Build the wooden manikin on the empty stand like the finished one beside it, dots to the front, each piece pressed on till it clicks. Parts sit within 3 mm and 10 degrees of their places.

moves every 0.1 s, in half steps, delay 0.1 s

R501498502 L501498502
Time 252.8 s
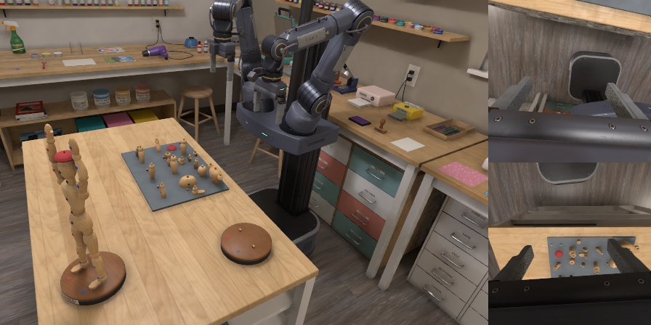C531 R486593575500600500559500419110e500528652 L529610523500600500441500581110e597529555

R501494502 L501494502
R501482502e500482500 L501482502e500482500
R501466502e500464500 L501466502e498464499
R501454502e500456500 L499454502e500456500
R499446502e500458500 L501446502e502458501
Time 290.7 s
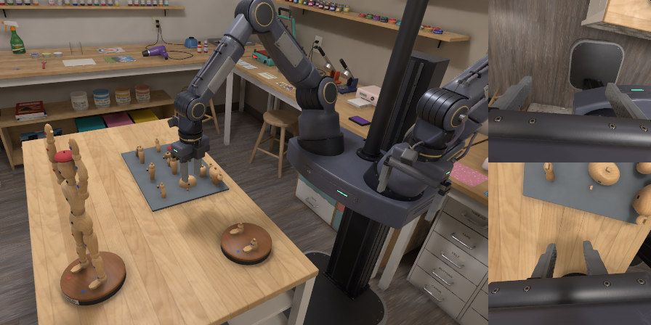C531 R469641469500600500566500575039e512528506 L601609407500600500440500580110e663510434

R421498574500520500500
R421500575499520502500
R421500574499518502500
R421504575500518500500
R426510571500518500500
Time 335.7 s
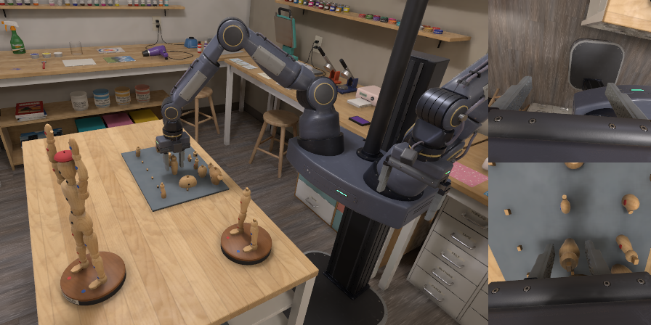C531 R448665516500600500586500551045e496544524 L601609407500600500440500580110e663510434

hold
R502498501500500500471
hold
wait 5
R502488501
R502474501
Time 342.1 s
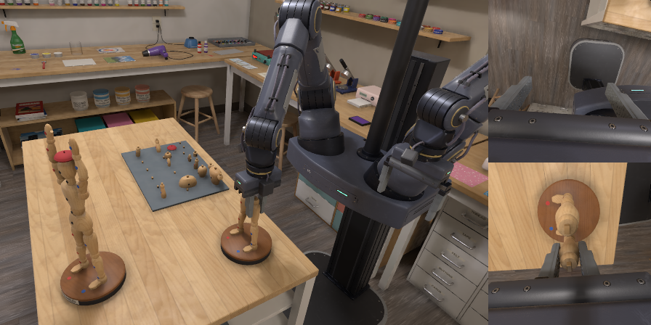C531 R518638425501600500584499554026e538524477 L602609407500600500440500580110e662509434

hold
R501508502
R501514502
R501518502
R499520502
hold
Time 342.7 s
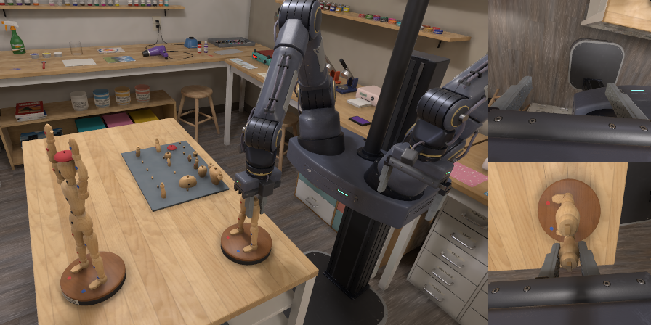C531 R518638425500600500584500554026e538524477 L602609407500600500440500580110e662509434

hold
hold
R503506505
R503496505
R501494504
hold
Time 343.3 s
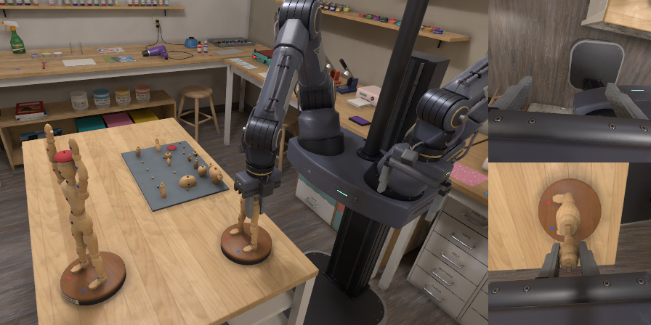C531 R518638425500600499584500554026e538524477 L602609407500600500440500580110e662509434

hold
hold
R501494502501500498517
hold
hold
hold
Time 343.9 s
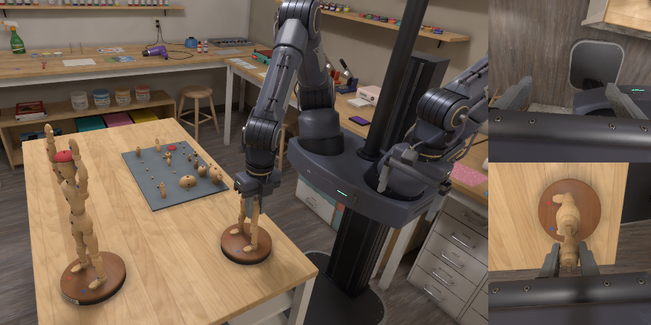C531 R518638425500600499585500553031e538524477 L602609407500600500440500580110e663509434

hold
hold
hold
hold
R501488502500500500513
R501472502
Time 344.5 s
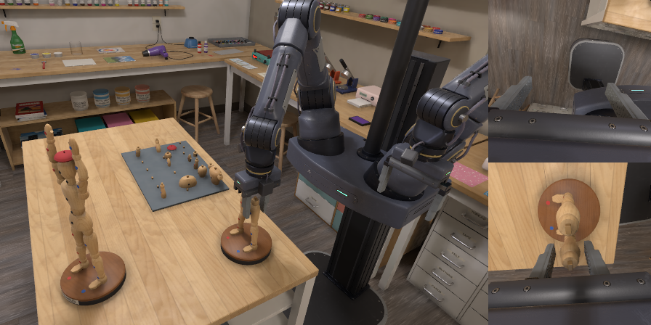C531 R518637425501600500584499554043e538524478 L602609407500600500440500580110e662509434

R501454502
R498442508500496500500
R481442532500486500500e503472542
R461452558499474502500e490474557
R448470575500468500500e476480564
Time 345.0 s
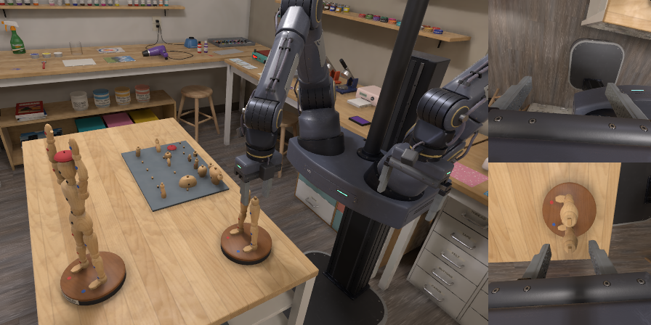C531 R517625427501600500582499557056e539518485 L602609407500600500440500580110e662509434

R444488582500464500500
R444498580500464500500
R447502577500464500500
R448504575502464501500
R450506573501464502500
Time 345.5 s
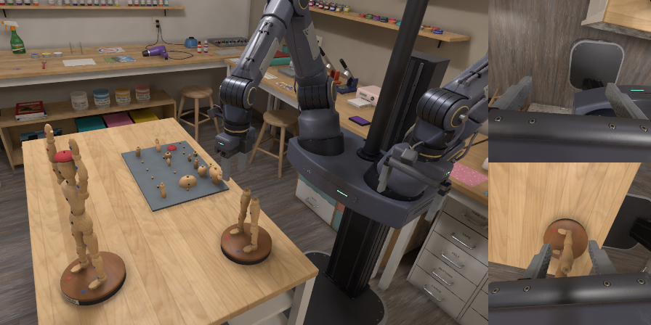C531 R502622448501600500559500581056e531515502 L601609407500600500440500580110e662510434

R451508571499464502500
R453512570500464500500
R454514568500464500500
R453516570500462500500
R453516570500464500500
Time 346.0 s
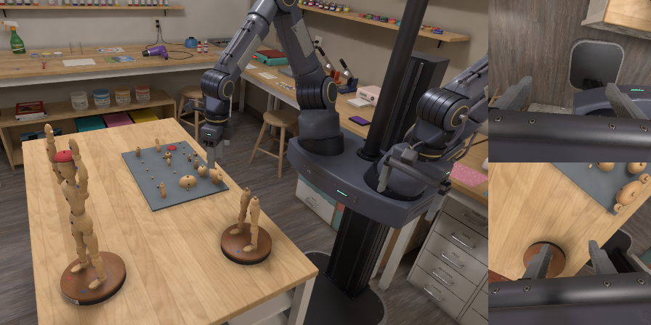C531 R488625467500600500528500596056e525516514 L601609407500600500440500580110e663510434

R452520568500464500500
R452524570499464502500
R451530571499462502500e475516524
R453538570500464500500
R455548566500466500500
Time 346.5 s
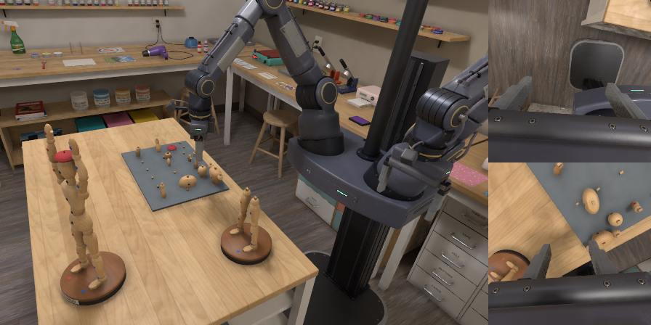C531 R474631486500600500493500600056e518519523 L601609407500600500440500580110e662510434

R464552554500470500500
R477552537500474500500
R488544522499482502500e470530517
R495532509499490502500e478524521
R499514502e489514511
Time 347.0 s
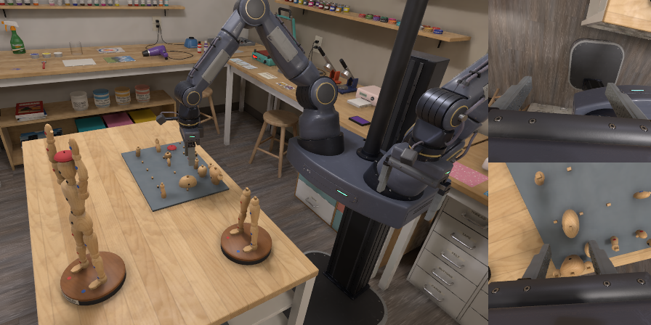C531 R465645499501600500467500595056e508528528 L601609407500600500440500580110e662509434

R502504501500498500500
hold
hold
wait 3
R504496499
hold
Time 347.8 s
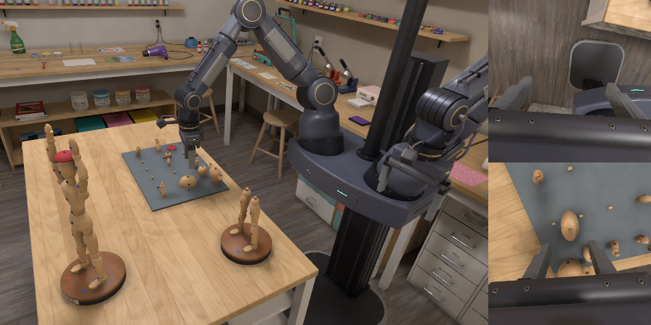C531 R465647499500600500465500594056e507530529 L601609407500600500440500580110e663510434

R502498501
hold
hold
R500500500500516500527
R500502500500532500500
R500502500500538500500
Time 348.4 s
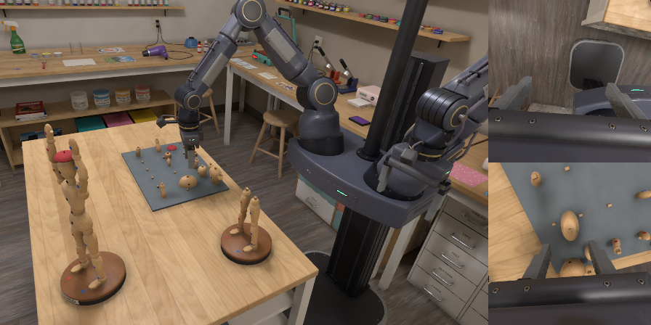C531 R465647499500600500473500596056e507530529 L601609407500600500440500580110e663510434

R500500500499538502500
R500500500499538502500
R499500502500538500500
R498500499500536500500
R498500499500536500500
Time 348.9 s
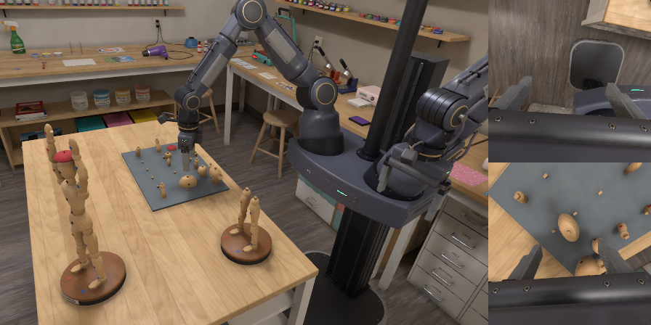C531 R465648499500600500509500600083e507529526 L601609407500600500440500580110e663510434

R500500500500538500500
R500500500500538500500
R500500500500536500500
R499502502500536500500
R500502500500536500500
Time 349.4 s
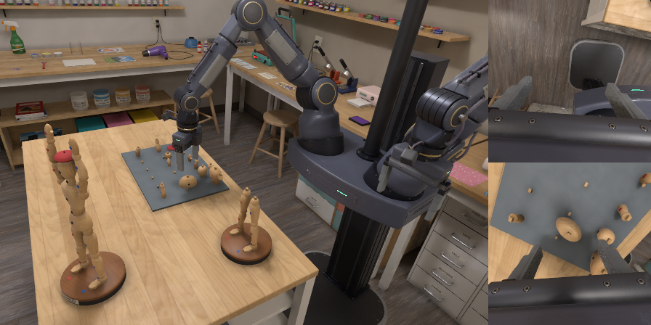C531 R464648498500600500544500590083e507529523 L601609407500600500440500580110e663510434

R500500500502536501500
R499500502500538500500
R499500502500538500500
R500502500500538500500
R500502500499536502500
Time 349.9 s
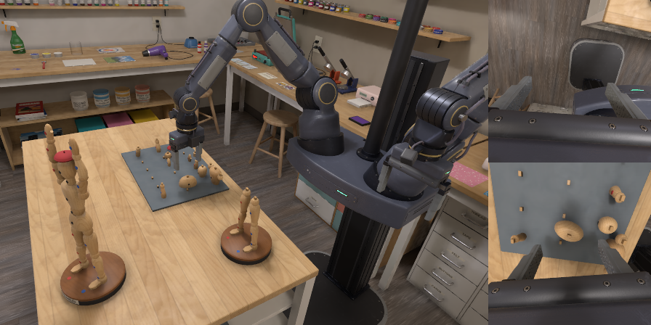C531 R463649499500600500573500569083e508529520 L601609407500600500440500580110e663510434

R500502500499536502500e503498480
R502502501500536500500
R500502500500538500500
R501506502500534500500
R502530501500520500500
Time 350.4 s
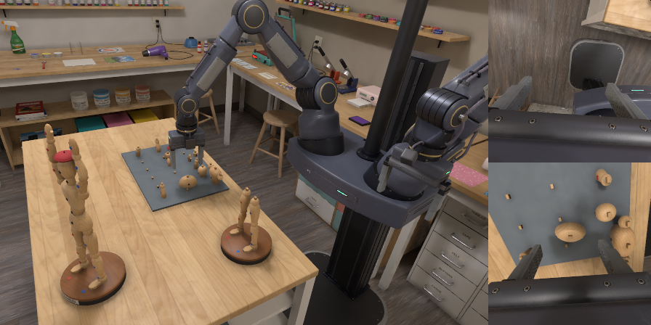C531 R463650498499600500592501539083e508529515 L601609407500600500440500580110e663510434

R502558501500508500500
R501572502
R501568502500500500500
R502552501
R502534501
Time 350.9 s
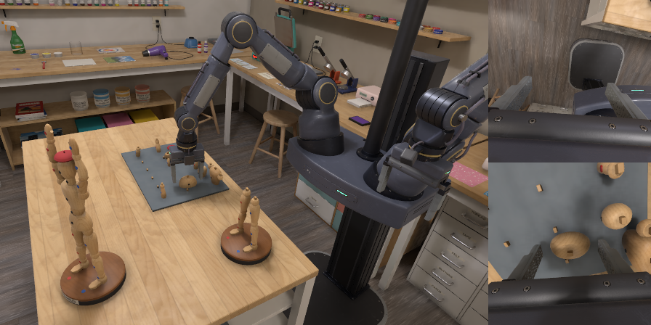C531 R463666498500600500594500533083e501539511 L601609407500600500440500580110e663510434

R502518501
hold
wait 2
R502498501500500500460
R502498501500500500460
R502498501500500500460
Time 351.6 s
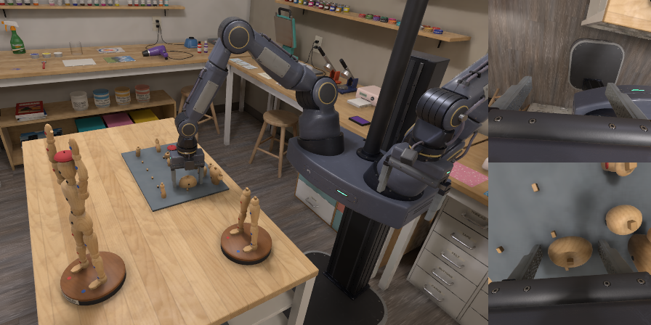C531 R463670498500600500594500533083e499542511 L601609407500600500440500580110e663510434

R502498501500500500460
R502498501500500500460
R502498501500500500490
R500498500500500500490
R500498500500500500490
hold
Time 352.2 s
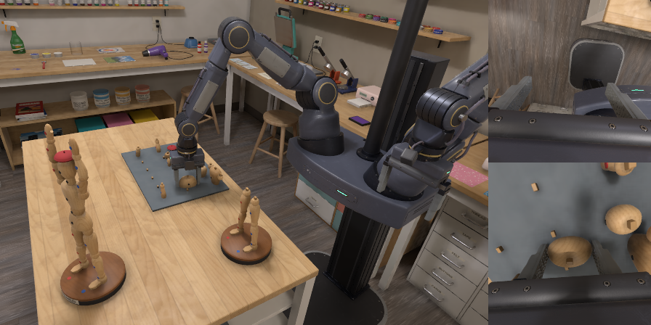C531 R463670498500600500594500533063e499542510 L601609407500600500440500580110e663510434

hold
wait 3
R501488502
R502474501
R504456499500504500500
R505440495500512500500
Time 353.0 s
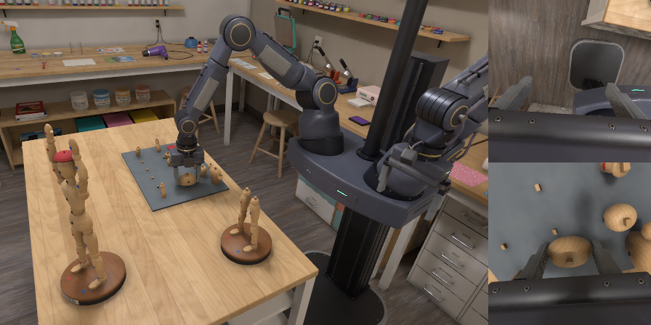C531 R463666498500600500595500533063e500540511 L601609407500600500440500580110e663510434

R514426481500520500500
R524418465500528500500e554444478
R534422453500534500500
R538432444500536500500
R542440439500536500500
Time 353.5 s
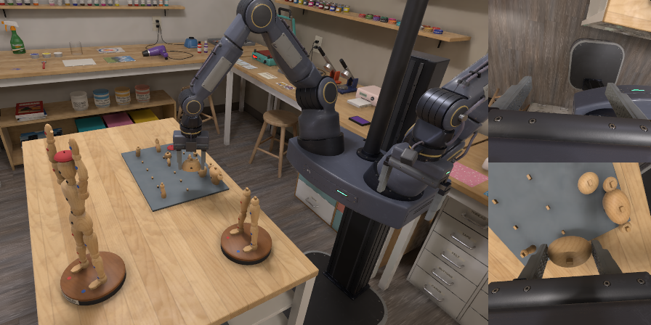C531 R469646490500600500600500509063e512527508 L601609407500600500440500580110e663510434

R542446439501536498500
R539452440501536498500
R540456438500536500500
R542458437500536500500
R542462439500536500500
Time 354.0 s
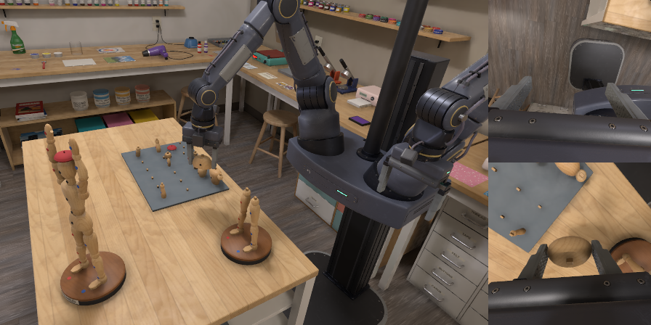C531 R480632472500600500597500474063e526518500 L601609407500600500440500580110e663510434

R542464437500536500500
R542464437500536500500
R545466436500536500500e547494465
R546468432500536500500e548496463
R547468430498536499500e545500467
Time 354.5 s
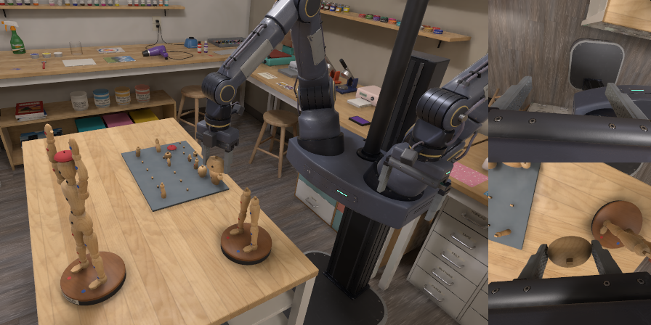C531 R492623454500600501582500443063e539515492 L601609407500600500440500580110e663510434

R548470430498536499500
R550472427500534500500
R550478425500532500500
R546488432500528500500
R538498446498524499500
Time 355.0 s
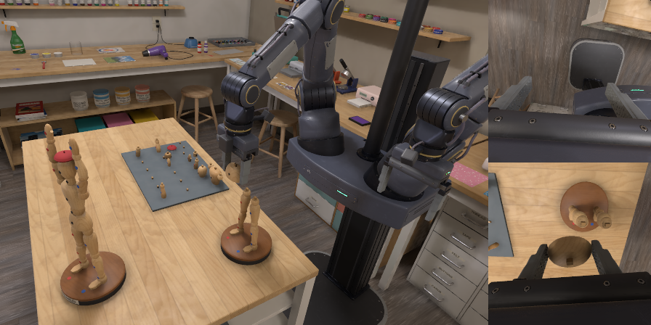C531 R505616434500600501559501420063e551516483 L602609407500600500440500580110e663510434

R524508467498516499500
R513514483498510499500
R505510495
hold
hold
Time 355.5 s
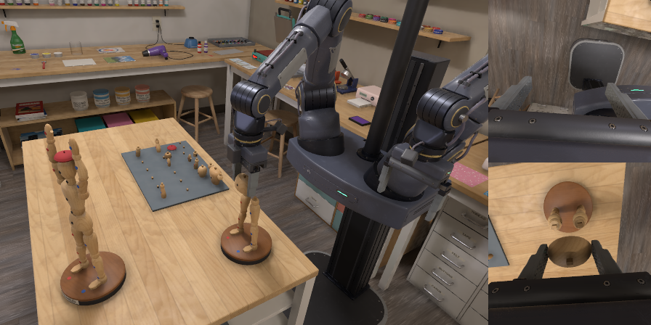C531 R510618427500600500550500413063e555519477 L602609407500600500440500580110e663510434

hold
hold
hold
R499498504
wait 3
R507500506
R512502510
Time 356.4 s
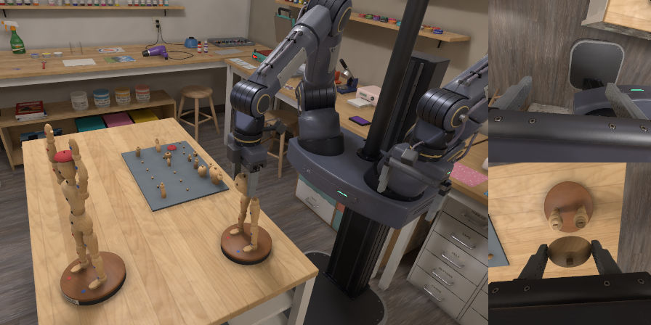C531 R510618427500600500550500414063e554519477 L602609407500600500440500580110e663510434

R517504513
R519508514
R519510514
R516512511
R510512507
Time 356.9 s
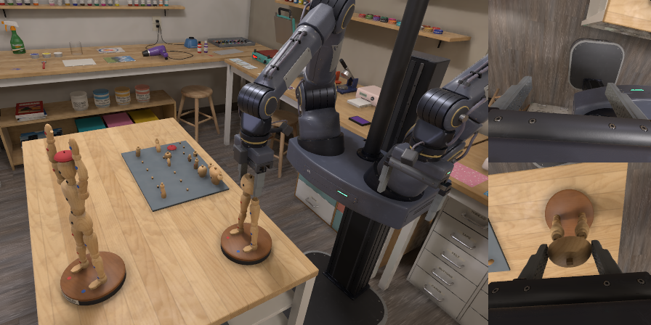C531 R514620430500600500550500414063e557517478 L602609407500600500440500580110e663510434

R507510506
R503508505
R501508504
R501508502
R501508502
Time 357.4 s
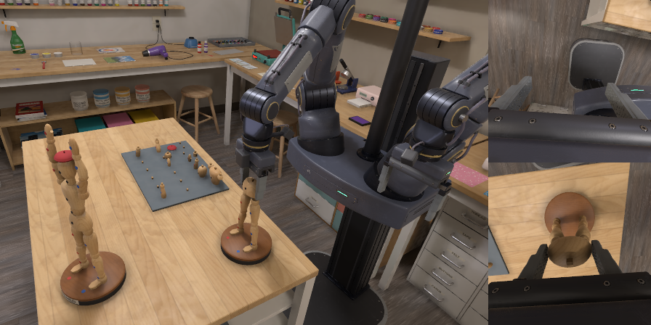C531 R515624431500600500550500414063e557518478 L602609407500600500440500580110e663510434

R501508502
R501508502
R499506502
hold
R501500504
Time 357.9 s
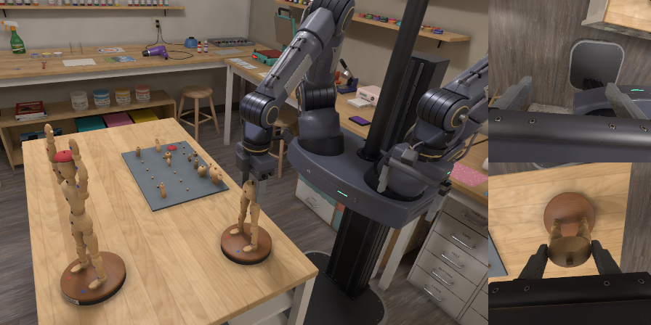C531 R515626430500600500550500414063e556519477 L602609407500600500440500580110e663510434

hold
R501502502
R499510502
R499518502e502508486
R501524504
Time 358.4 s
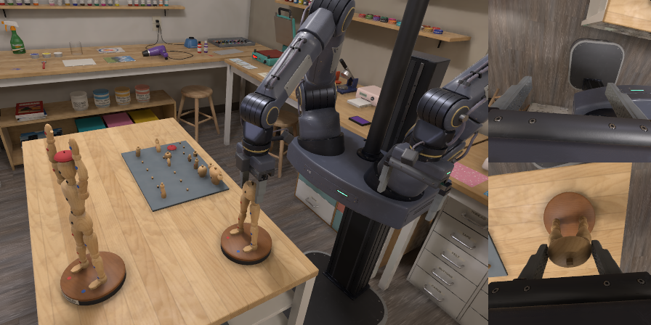C531 R515626430500600500550500414063e556519476 L602609407500600500440500580110e663510434

R501528504
R501530504
hold
hold
hold
R501508504
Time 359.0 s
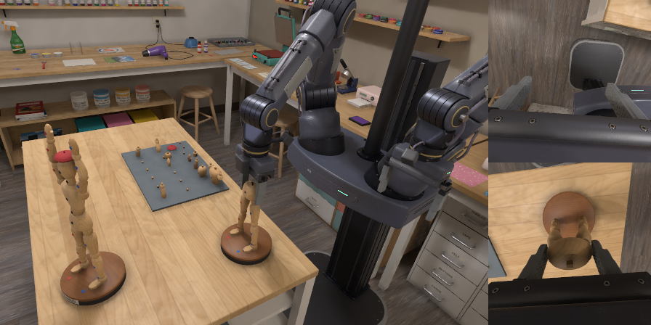C531 R515627430500600499550499414063e556519475 L602609407500600500440500580110e662509434

R501496504
R499494504
hold
hold
R501494502
R501494502501500502516
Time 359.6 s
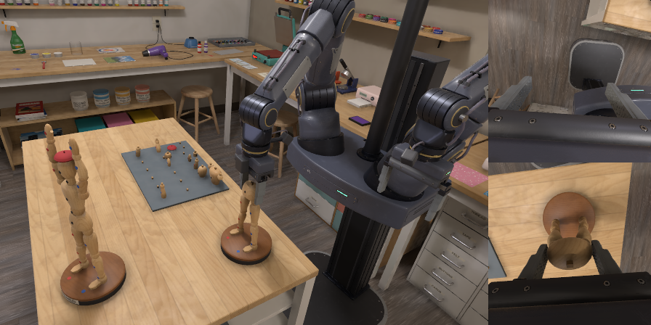C531 R515627430501600499550499414063e556519476 L601609407500600500440500580110e663510434

hold
hold
hold
hold
hold
